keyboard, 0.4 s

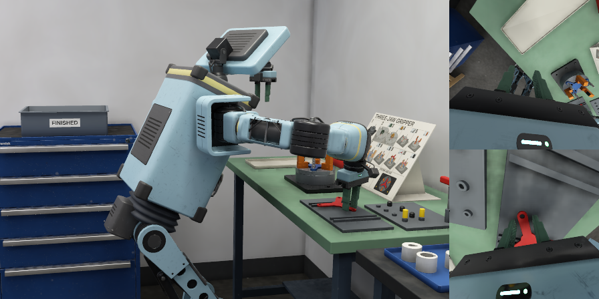R 400 461 1699, -4 99 9, -73 4 -68, 34. L 166 180 2410, 0 100 0, 77 0 -63, 38. Base. Camera 487, 0 17 99, 100 -1 0

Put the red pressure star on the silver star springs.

R> f1 x24
